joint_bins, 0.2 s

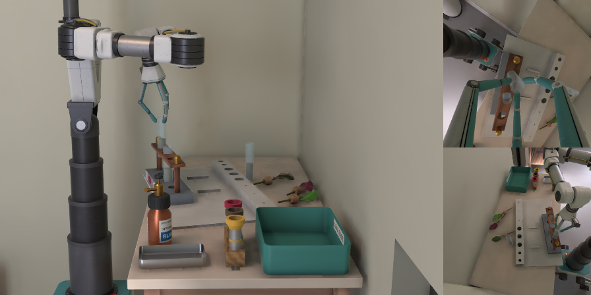R joints 88 26 -88 136 -101 88 -71, 275 17 252, 15 13 -98, 99 0 15, 29, tips 0 -20 199, 18 11 199, -19 11 199. Torso joints 477. Base. Camera 442 -2296 705, 2 97 -24, 100 -2 0

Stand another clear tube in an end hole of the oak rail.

121 129 120 128 116 125 128 21 128 128 128 128 128 128 128 128 128 128 128 128 128
